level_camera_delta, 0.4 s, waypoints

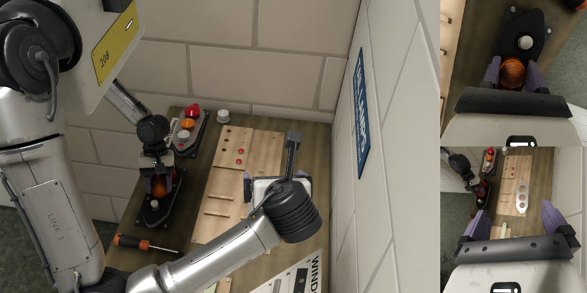R 96 632 546, -5 56 83, 100 1 5, 94. L -187 953 810, 3 90 -43, -100 0 -8, 46. Camera 1010, -1 70 72, 100 1 0

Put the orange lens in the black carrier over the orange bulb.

R500500500 L501506500500500500490
